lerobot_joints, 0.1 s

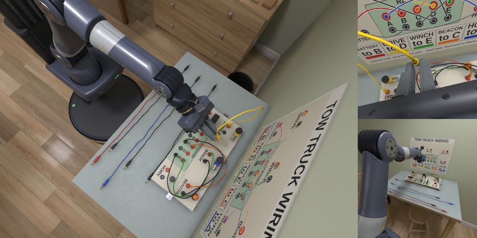R joints -3 33 66 -9 23 5, 750 23 264, 85 -2 -53, 3 -100 9, 10. Torso joints 384. Base. Camera 708 -175 831, -13 29 -95, 80 59 7
{"j1.pos": -3.0, "j2.pos": 32.9, "j3.pos": 65.6, "j4.pos": -9.0, "j5.pos": 23.5, "j6.pos": 4.7, "grip.pos": 9, "t1.pos": 384.5, "forward.pos": 0.0, "left.pos": 0.0, "turn_left.pos": 0.0}

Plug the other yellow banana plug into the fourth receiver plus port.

{"j1.pos": -0.4, "j2.pos": 29.0, "j3.pos": 74.8, "j4.pos": -3.0, "j5.pos": 23.3, "j6.pos": -0.1, "grip.pos": 0, "t1.pos": 384.4, "forward.pos": 0.0, "left.pos": 0.0, "turn_left.pos": 0.0}
